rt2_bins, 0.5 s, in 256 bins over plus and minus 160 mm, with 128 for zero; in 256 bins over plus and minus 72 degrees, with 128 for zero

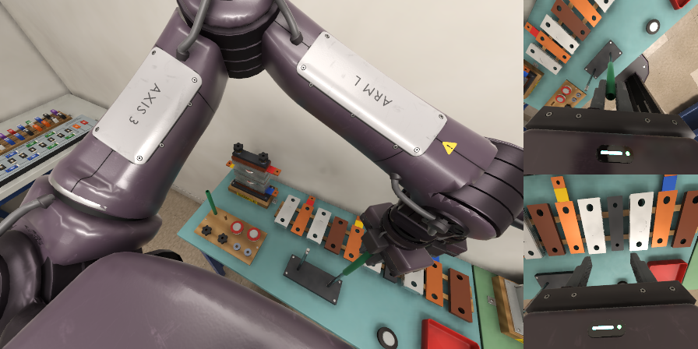R 516 -261 185, 0 0 -100, 0 -100 0, 65. L 349 -99 349, 0 0 -100, -77 -64 0, 15. Base. Camera 123 35 780, 56 31 -77, 48 -88 0

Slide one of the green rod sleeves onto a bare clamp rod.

0 128 128 128 128 128 128 105 128 128 121 128 128 128 254 128 128 128
